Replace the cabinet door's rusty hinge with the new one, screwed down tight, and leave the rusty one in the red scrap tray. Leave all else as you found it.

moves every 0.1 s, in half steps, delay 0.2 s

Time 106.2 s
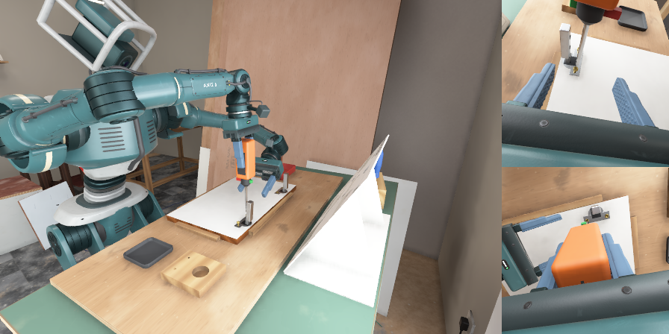C519 R496558424511599493448500414042e438508374 L499585437456550425414500551074e487548543

R499514502 L500500500
R499518502
R500520500
R500522500
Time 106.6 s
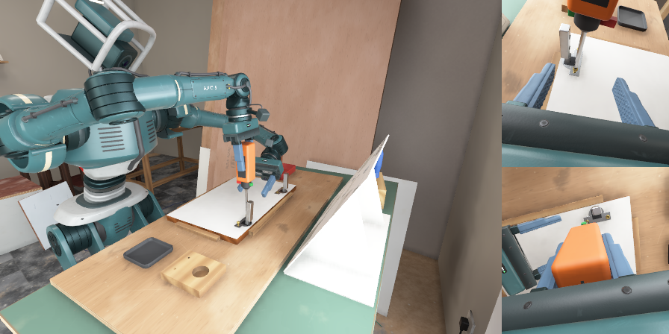C519 R496559424511599492448499415042e438509374 L499585437456550425414500551074e487548543

hold
R500522500
R500524500
hold
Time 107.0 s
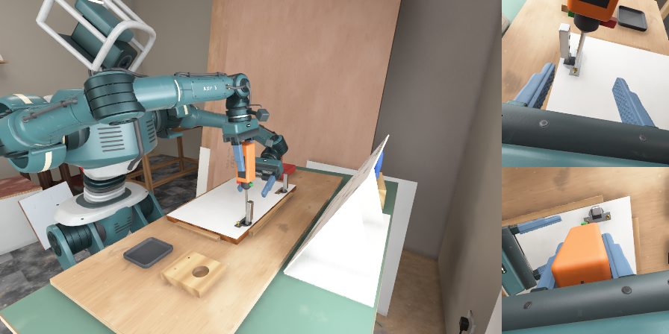C519 R496560424512599492448500415042e438509374 L499585437456550425414500551074e487548543

R500524500
hold
R500524500
R500524500
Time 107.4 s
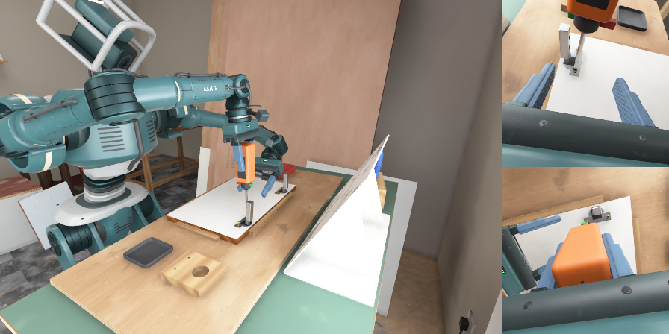C519 R496560424512599492448500415042e438509374 L499585437456550425414500551074e487548543

R500524500
R502524501
R501524498
R500524500
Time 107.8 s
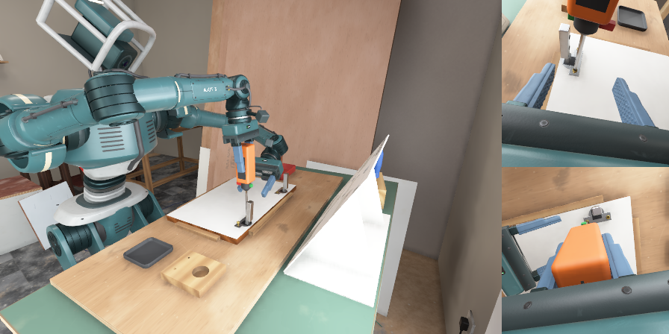C519 R496560424512599492448499415042e438510374 L499585437456550425414500551074e487548543

R500524500
R500526500
hold
hold
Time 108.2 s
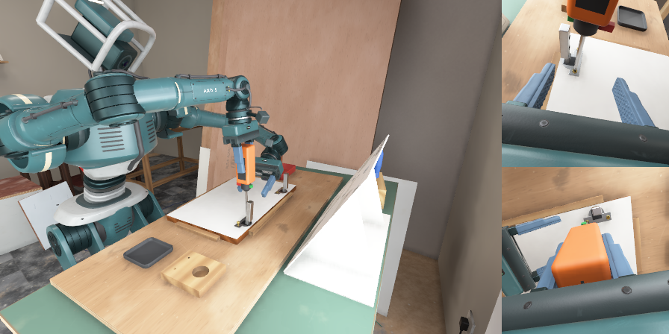C519 R496561424512599492448500415042e438510374 L499585437456550425414500551074e487548543

R502526501
hold
hold
R501524498
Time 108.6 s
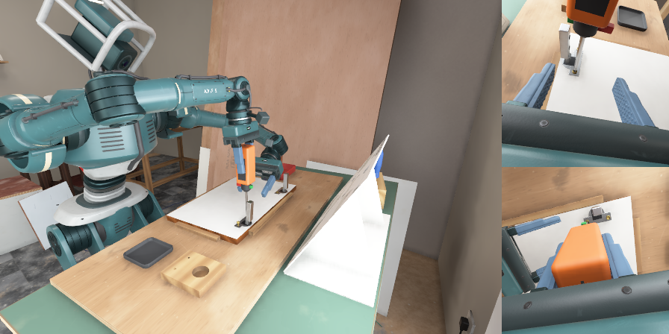C519 R496561424511599492448499415042e438510374 L499585437456550425414500551074e487548543

hold
hold
hold
hold
